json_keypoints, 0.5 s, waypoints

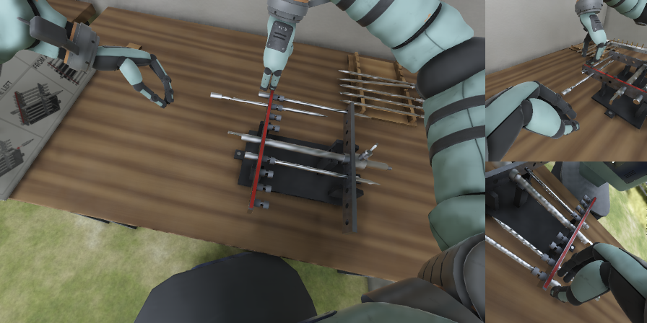R 531 -190 125, 30 -17 -94, -76 55 -34, 16, tips 13 25 105, 18 54 106, 4 54 106. L 507 36 129, -54 -39 -75, -67 73 10, 3, tips 13 -32 105, 18 -47 105, 3 -47 105. Base. Camera 215 -20 412, 42 -17 -89, -24 -97 7
{"right": {"points": [495.1, -169.4, 237.5, 544.6, -199.6, 130.9, 516.8, -179.6, 118.5], "thumb": [12.6, 24.9, 104.8], "index": [18.0, 53.6, 105.7], "middle": [3.6, 54.1, 105.8]}, "left": {"points": [571.2, 83.1, 218.3, 498.9, 44.6, 129.9, 514.2, 28.0, 127.6], "thumb": [12.9, -31.8, 104.7], "index": [17.8, -46.8, 104.9], "middle": [3.4, -47.5, 105.1]}, "base": [0.0, 0.0, 0.000]}

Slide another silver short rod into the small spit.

{"right": {"points": [574.0, -259.7, 269.0, 603.2, -297.3, 157.4, 586.4, -266.4, 148.5], "thumb": [12.4, 25.0, 104.7], "index": [17.9, 54.3, 105.7], "middle": [3.7, 54.3, 105.7]}, "left": {"points": [631.0, 27.0, 200.1, 562.5, -11.9, 108.9, 578.3, -28.3, 106.9], "thumb": [13.6, -31.7, 104.6], "index": [17.8, -46.9, 105.6], "middle": [3.3, -46.8, 105.5]}}
